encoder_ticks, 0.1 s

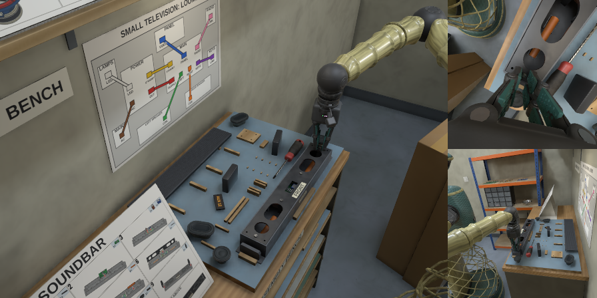R joints 123 77 57 132 95 85 -28, 519 -362 88, 0 0 -100, 99 -15 0, 15. Torso joints 571. Base. Camera 631 727 897, 15 -77 -62, -98 -18 -1
3445,2926,2698,3554,3128,3013,1724,15,571,0,0,2048

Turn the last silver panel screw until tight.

3446,2918,2695,3547,3130,3010,1433,15,571,0,0,2048
